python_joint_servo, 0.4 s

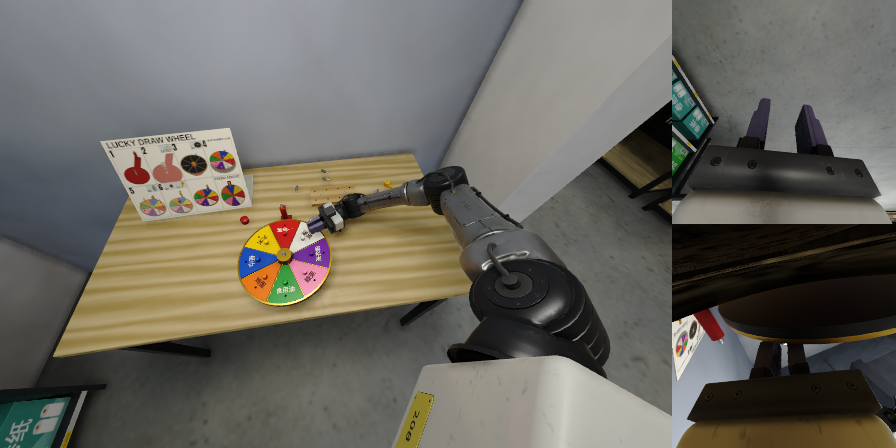R joints 39 60 -79 72 10 56 -135, 507 -362 75, 46 89 -8, -89 46 0, 12. L joints 80 74 -98 131 76 -79 -1, 360 330 187, 0 0 -100, -86 -51 0, 34. Torso joints 420. Base. Head -56 57. Camera 199 -58 737, 31 -46 -83, -83 -56 0
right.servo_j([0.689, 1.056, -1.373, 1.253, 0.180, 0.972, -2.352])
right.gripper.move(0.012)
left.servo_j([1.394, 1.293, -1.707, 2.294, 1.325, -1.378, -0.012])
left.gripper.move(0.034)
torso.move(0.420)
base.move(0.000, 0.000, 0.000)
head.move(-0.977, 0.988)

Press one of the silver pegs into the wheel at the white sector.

right.servo_j([0.690, 1.053, -1.372, 1.249, 0.179, 0.972, -2.350])
right.gripper.move(0.028)
